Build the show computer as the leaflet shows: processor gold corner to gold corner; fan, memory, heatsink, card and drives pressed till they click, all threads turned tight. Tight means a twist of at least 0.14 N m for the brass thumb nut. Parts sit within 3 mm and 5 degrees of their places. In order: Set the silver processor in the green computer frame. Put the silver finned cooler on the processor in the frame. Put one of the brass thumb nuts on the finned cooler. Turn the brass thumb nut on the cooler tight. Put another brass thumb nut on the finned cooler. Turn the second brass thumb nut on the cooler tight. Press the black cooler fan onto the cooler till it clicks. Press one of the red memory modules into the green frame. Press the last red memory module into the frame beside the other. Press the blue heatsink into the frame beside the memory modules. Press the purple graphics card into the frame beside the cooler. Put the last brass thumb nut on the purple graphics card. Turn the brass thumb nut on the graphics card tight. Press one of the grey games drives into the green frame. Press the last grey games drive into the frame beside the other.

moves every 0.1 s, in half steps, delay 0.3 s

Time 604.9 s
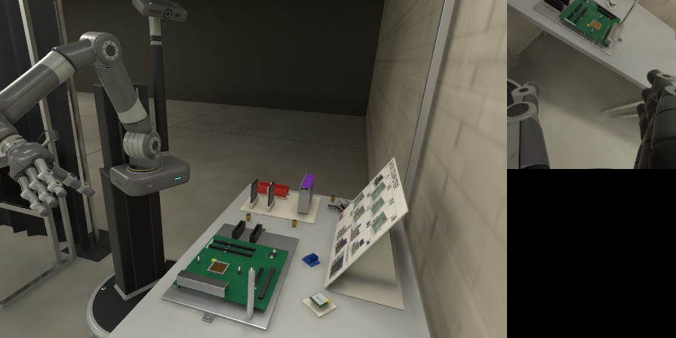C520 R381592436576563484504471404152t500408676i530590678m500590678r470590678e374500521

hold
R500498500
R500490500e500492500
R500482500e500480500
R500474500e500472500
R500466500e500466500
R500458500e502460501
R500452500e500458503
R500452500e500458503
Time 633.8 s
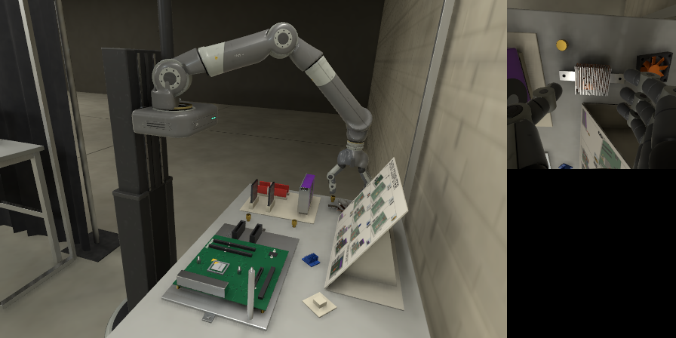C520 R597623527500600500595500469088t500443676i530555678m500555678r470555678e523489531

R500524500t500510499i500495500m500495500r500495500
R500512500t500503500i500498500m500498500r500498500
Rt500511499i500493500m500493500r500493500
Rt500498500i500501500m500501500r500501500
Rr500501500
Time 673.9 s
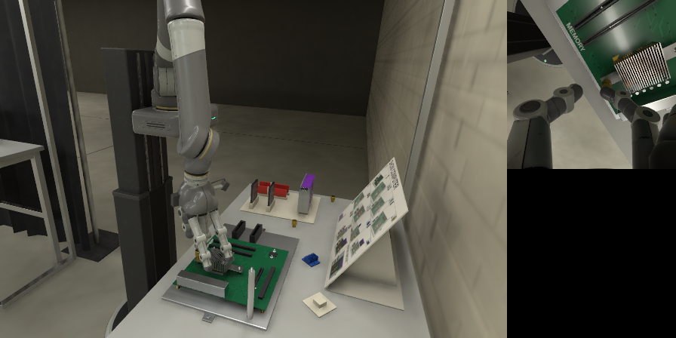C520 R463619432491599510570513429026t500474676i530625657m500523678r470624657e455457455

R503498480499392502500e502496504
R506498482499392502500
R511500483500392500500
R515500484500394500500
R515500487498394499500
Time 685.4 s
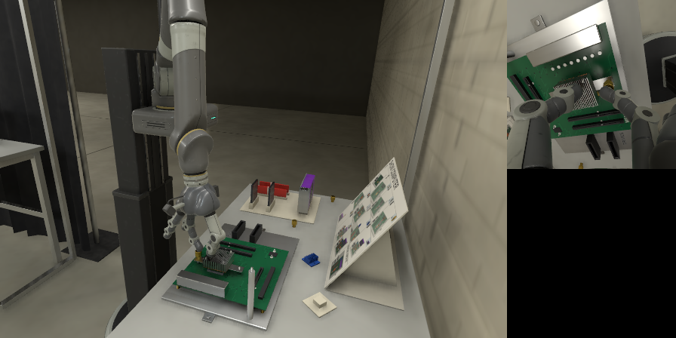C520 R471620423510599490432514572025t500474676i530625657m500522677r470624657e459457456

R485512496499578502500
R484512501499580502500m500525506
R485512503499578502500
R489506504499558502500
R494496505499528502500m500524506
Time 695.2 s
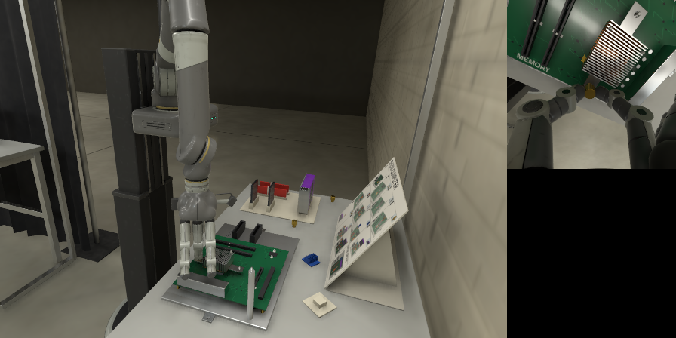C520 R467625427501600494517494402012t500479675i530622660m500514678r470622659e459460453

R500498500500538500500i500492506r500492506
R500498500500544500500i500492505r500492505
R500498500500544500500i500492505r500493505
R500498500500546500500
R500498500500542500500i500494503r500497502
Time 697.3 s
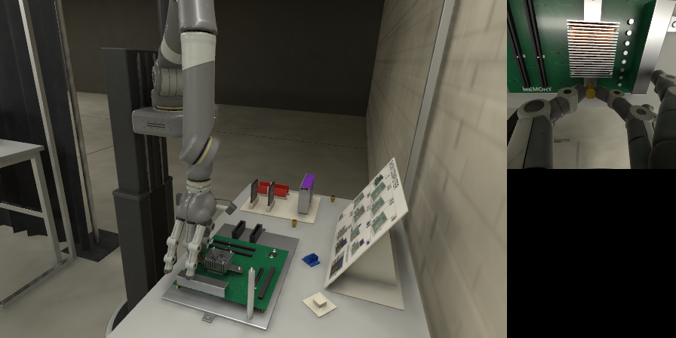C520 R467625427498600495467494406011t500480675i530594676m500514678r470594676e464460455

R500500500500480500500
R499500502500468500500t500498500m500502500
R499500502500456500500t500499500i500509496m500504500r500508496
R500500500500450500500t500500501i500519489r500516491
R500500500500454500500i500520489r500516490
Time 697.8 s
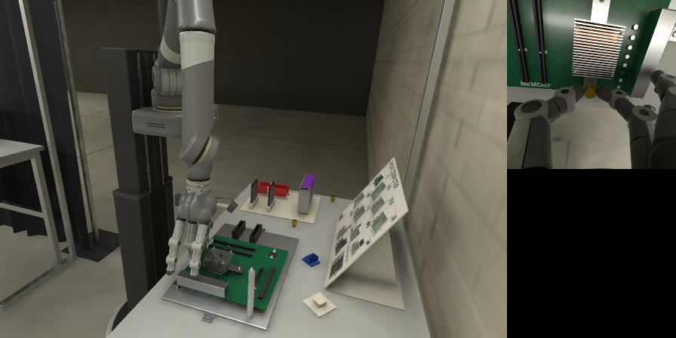C520 R467625427498600494478494403018t500476675i530594676m500518677r470597675e463460455

R500500500500472500500i500519487m500502501r500516489
Ri500512491r500513490
Ri500508493
Ri500505496r500505495
R499500502
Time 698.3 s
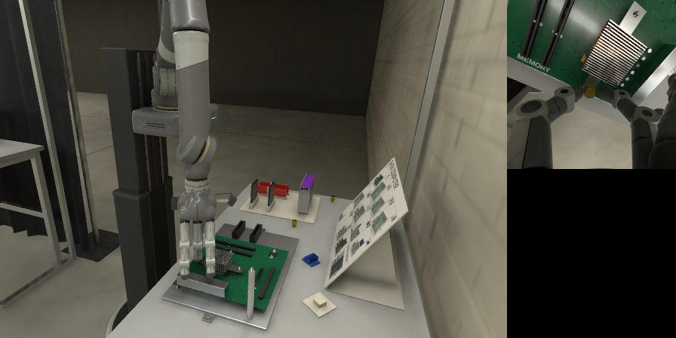C520 R467625427500600494517494402023t500476676i530616664m500522678r470614665e459460453

Rr500502498
Rt500505500m500494500
hold
Rt500505500m500494500
Rt500500499m500494500
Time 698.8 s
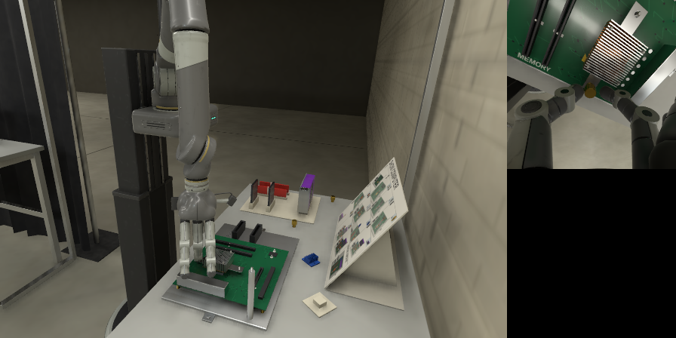C520 R467625427500600494517494402024t500476676i530625657m500523678r470624657e459460453

Rt500499500m500494500
Rt500507498m500492497r500499501
Rt500517494i500496503m500479490r500496504
Rt500526489i500493506m500467481r500493506
R500500500500510500500t500527487i500493506m500464479r500492506
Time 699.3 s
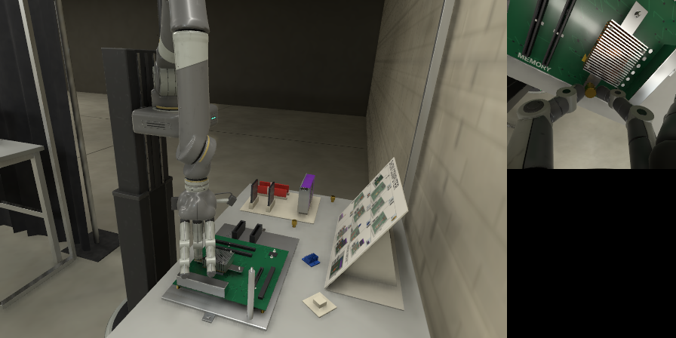C520 R467625427500600494517494402015t500478676i530625657m500516679r470625656e459460453

R500498500500528500500i500492506m500463479r500492506
R500498500500542500500t500526488i500492506r500492506
R501498498500546500500i500492506r500492505
R501498498500546500500i500492505r500492505
R503498500500546500500i500492505r500492505
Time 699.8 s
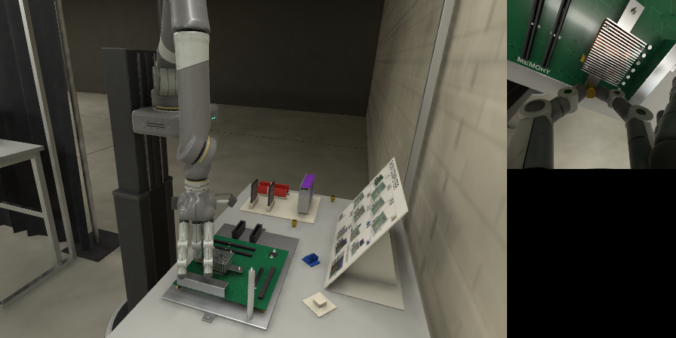C520 R467625428500600494507494400011t500480676i530617664m500515678r470616663e460460454

R504498498500536500500r500492505
Ri500494503r500492504
R501498498498504499500r500491504
hold
R501498498500502500500i500496502r500496502
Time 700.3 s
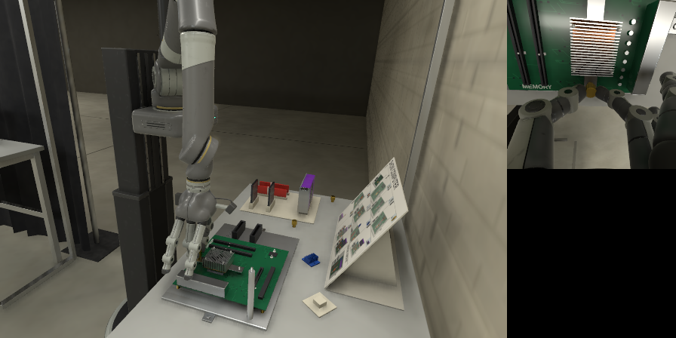C520 R466625428497600495468494406010t500481676i530605672m500515678r470604671e464460455

hold
Ri500496502
Rt500513495i500499500m500480491
Rt500501500i500502499m500499500r500501500
Rt500499500m500501500
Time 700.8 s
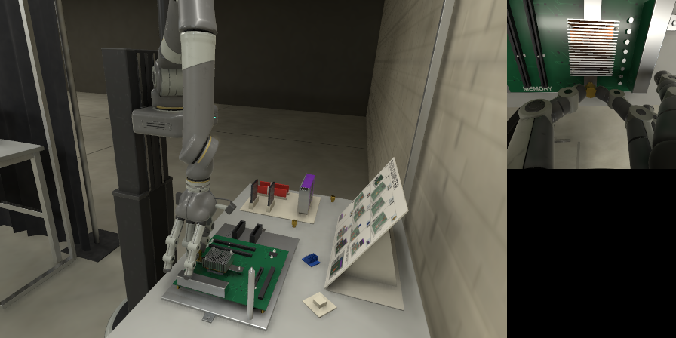C520 R466625428498600495466494406010t500481676i530598675m500515678r470595676e464460455

Rt500498500m500502500
Rt500497499m500503499
Rt500495499i500508496m500506499r500508496
Ri500516490r500517491
Rt500497500i500516490r500517490
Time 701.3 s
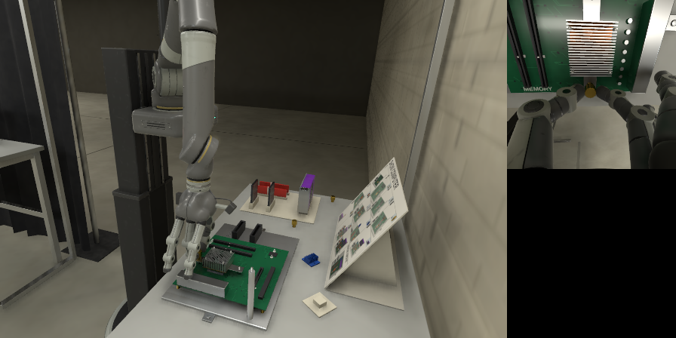C520 R467625427498600494466494406016t500478676i530599674m500517679r470596676e464460455

Rt500501500i500514490r500516489
Ri500511491r500512491
Rr500510492
Ri500505496
Rr500502498
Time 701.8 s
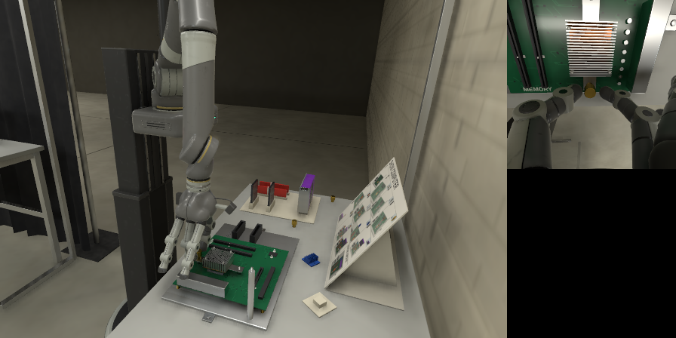C520 R467625427498600494466494406025t500474676i530618663m500523678r470616664e464460455

Rr500502498
Rr500503497
R500502500
hold
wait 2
R500480500t500494500m500506500
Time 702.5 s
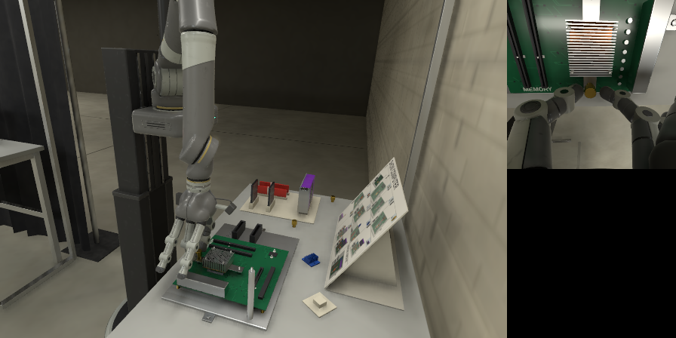C520 R467625427498600495466494406024t500475675i530625657m500523678r470622659e464460455

R503460502
R512458514497496498500
R525466527495492496500
R547466547494486495500
R569464568493480492500
R580462582493478492500
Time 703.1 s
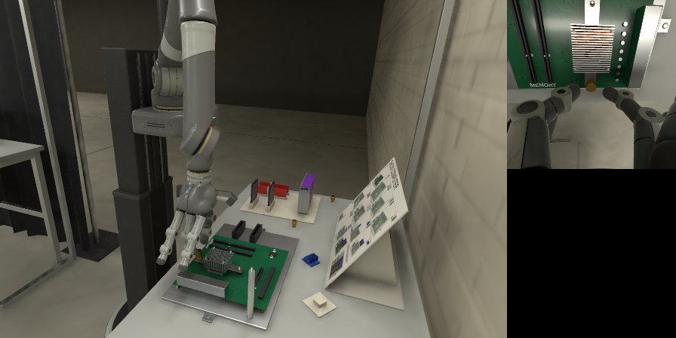C520 R468619429499600493467493406034t500471676i530624657m500528678r470622659e463455460

R587464587496476492500
R591468588499474494500
R590472587501474496500
R588472589501474493500
R590474590499474492500
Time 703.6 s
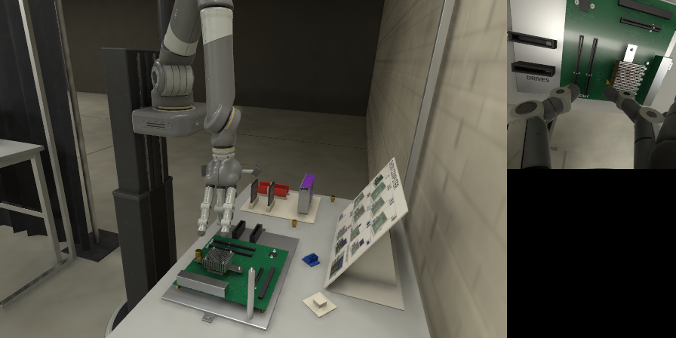C520 R487609447507599488484489402036t500470676i530624657m500529678r470622659e469445476

R590476590497474490500
R590478590497474488500
R588482589495474484500
R587484587495476481500
R588486589494474478500
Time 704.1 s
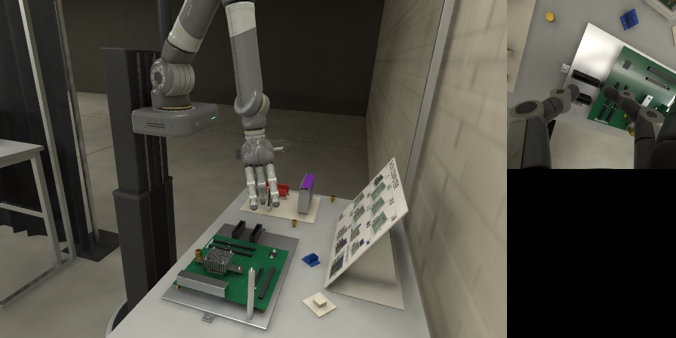C520 R512601471516598489508487401036t500470676i530624657m500529678r470622659e477439496

R588490589494474475500e522508527
R588494589495474474500e528514522
R588496589497474475500e534520518
R591502588499474479500e540524523
R591508588500474487500e542528530
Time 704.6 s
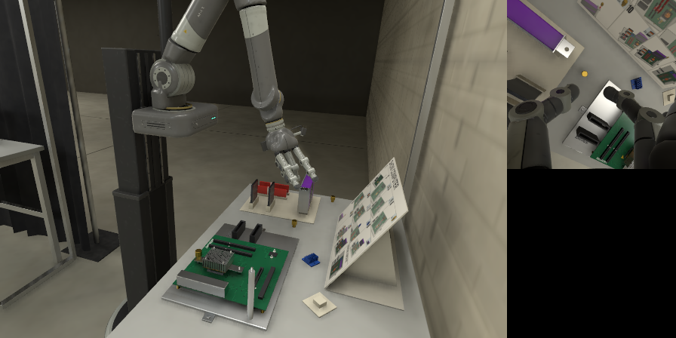C520 R537597496536593489529478407036t500470676i530624657m500529678r470622659e482439509

R592512587498476503500e543530549
R591518585497476518500e543532571
R581524575496480525500
R569528564495482529500
R563532559493484532500
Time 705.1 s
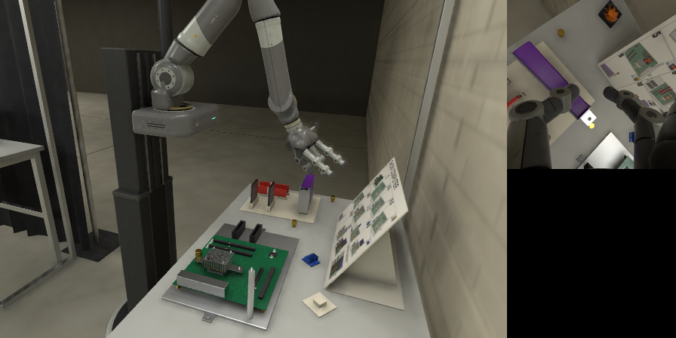C520 R563598520548588497548471417036t500470676i530624657m500529678r470622659e493446519

R558546552492486534500
R555558550492488534500
R543568539494490528500
R529572528495492519500
R516566515497496510500
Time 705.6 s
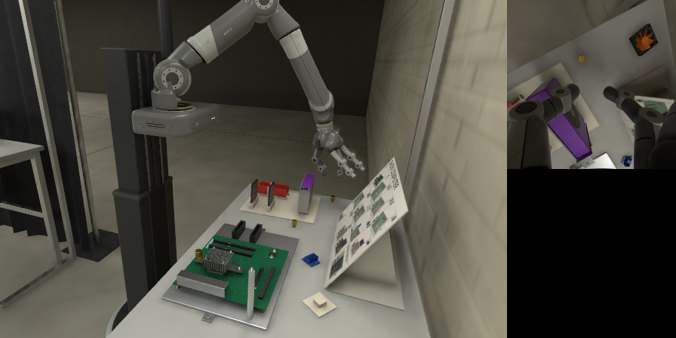C520 R582608539521598499567485428036t500470676i530624657m500529678r470622659e507462542

R507552508499498504500
R502530501
hold
R500498500
hold
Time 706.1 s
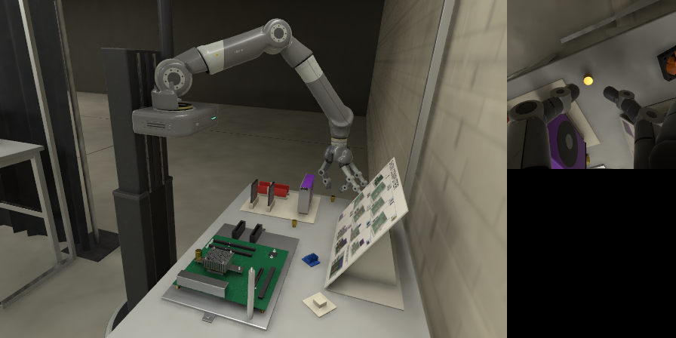C520 R589626545503600496574495433036t500470676i530624657m500529678r470622659e518485549

hold
hold
R498512499t500502500m500498500r500502498
R497524500t500504500m500496500
R499532502m500496500
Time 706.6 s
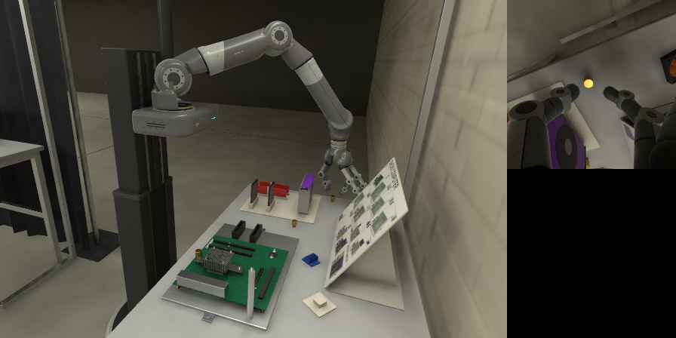C520 R589627545504600496574494433036t500470676i530624657m500529678r470622659e519486549

R502532501t500501500
R500528500t500504499i500498502m500493498r500501499
R498520499t500501500i500500499m500499500r500503497
Rt500503500i500499501m500496499r500502498
Rt500500501i500501499m500500501r500504496
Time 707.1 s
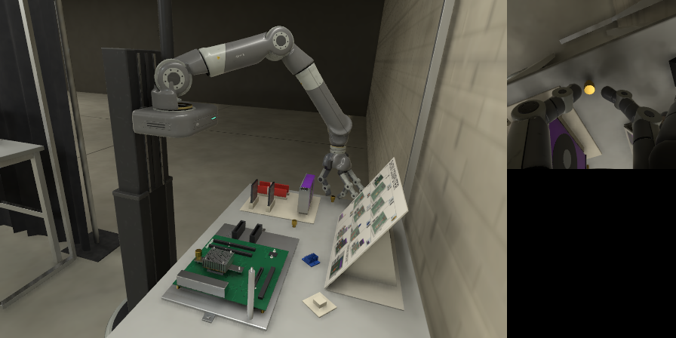C520 R589633546504600496574494433029t500473675i530624657m500525678r470621660e520490549

Rt500503499i500501499m500495499r500503498
Rt500499500i500503497m500502501
Rt500503501m500498501r500505496
Rt500503501m500497501
Rt500504500
